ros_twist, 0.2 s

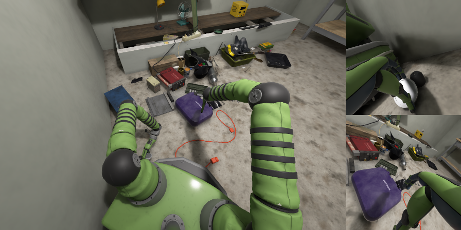R 717 79 348, 0 0 -100, 100 0 0, 118, tips 15 -28 141, 23 110 144, 6 110 144. L 260 375 36, -51 -5 -86, 86 8 -51, 68, tips 17 1 145, 23 -81 144, 6 -83 143. Camera 38 32 1129, 52 24 -82, 42 -91 0

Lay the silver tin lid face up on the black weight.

right_twist: {linear: {x: 0.000, y: 0.000, z: 0.000}, angular: {x: 0.00, y: 0.00, z: 0.00}}
right_gripper: {position: 0.118}
right_thumb: {thumb_x: 0.000, thumb_y: 0.000, thumb_z: 0.000}
right_index: {index_x: 0.000, index_y: 0.000, index_z: 0.000}
right_middle: {middle_x: 0.000, middle_y: 0.000, middle_z: 0.000}
left_twist: {linear: {x: -0.001, y: 0.014, z: -0.001}, angular: {x: 0.03, y: 0.01, z: -0.70}}
left_gripper: {position: 0.064}
left_thumb: {thumb_x: 0.000, thumb_y: 0.000, thumb_z: 0.000}
left_index: {index_x: 0.000, index_y: 0.000, index_z: 0.000}
left_middle: {middle_x: 0.000, middle_y: 0.000, middle_z: 0.000}
